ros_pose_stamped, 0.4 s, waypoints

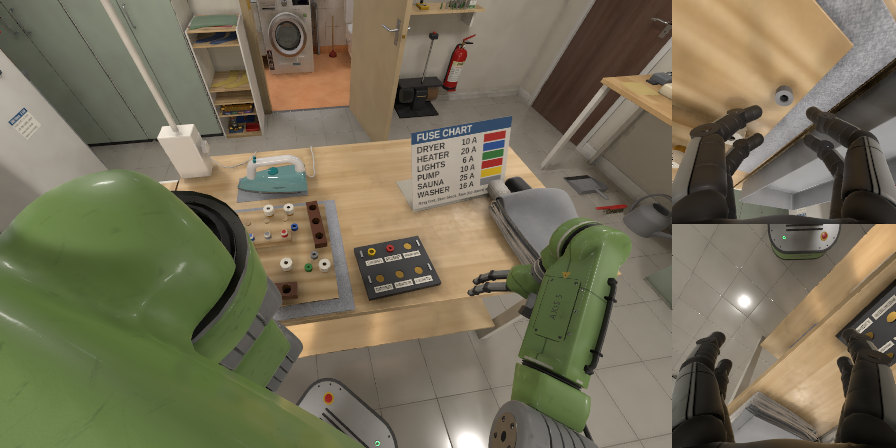R 511 -137 158, 0 0 -100, 0 100 0, 126, tips 18 -74 147, 18 74 147, -18 74 147, -18 -74 147. L 52 646 62, 5 29 -96, -98 18 0, 48, tips 18 32 147, 18 -32 147, -18 -32 146, -18 32 147. Base. Head 37 53. Camera 91 47 765, 48 36 -80, 60 -80 0
right_pose: {position: {x: 0.5109, y: -0.1367, z: 0.1582}, orientation: {x: 0.000, y: -1.000, z: 0.000, w: 0.001}}
right_gripper: {position: 0.1261}
right_thumb: {thumb_x: 0.0184, thumb_y: -0.0738, thumb_z: 0.1467}
right_index: {index_x: 0.0184, index_y: 0.0736, index_z: 0.1467}
right_middle: {middle_x: -0.0184, middle_y: 0.0736, middle_z: 0.1467}
right_ring: {ring_x: -0.0184, ring_y: -0.0736, ring_z: 0.1467}
left_pose: {position: {x: 0.0517, y: 0.6460, z: 0.0621}, orientation: {x: -0.633, y: 0.759, z: 0.095, w: 0.115}}
left_gripper: {position: 0.0483}
left_thumb: {thumb_x: 0.0183, thumb_y: 0.0319, thumb_z: 0.1469}
left_index: {index_x: 0.0184, index_y: -0.0325, index_z: 0.1468}
left_middle: {middle_x: -0.0184, middle_y: -0.0324, middle_z: 0.1465}
left_ring: {ring_x: -0.0184, ring_y: 0.0323, ring_z: 0.1466}
base: {forward: 0.0000, left: 0.0000, turn_left: 0.000}
head: {pan: 0.648, tilt: 0.920}

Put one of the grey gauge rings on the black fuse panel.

right_pose: {position: {x: 0.5108, y: -0.1367, z: 0.1583}, orientation: {x: 0.000, y: -1.000, z: 0.000, w: 0.000}}
left_pose: {position: {x: 0.0524, y: 0.6472, z: 0.0313}, orientation: {x: -0.634, y: 0.759, z: 0.095, w: 0.113}}
left_gripper: {position: 0.0197}
left_thumb: {thumb_x: 0.0183, thumb_y: 0.0185, thumb_z: 0.1460}
left_index: {index_x: 0.0184, index_y: -0.0191, index_z: 0.1459}
left_middle: {middle_x: -0.0184, middle_y: -0.0185, middle_z: 0.1461}
left_ring: {ring_x: -0.0184, ring_y: 0.0184, ring_z: 0.1462}
base: {forward: 0.0000, left: -0.0001, turn_left: 0.000}
head: {pan: 0.634, tilt: 0.919}
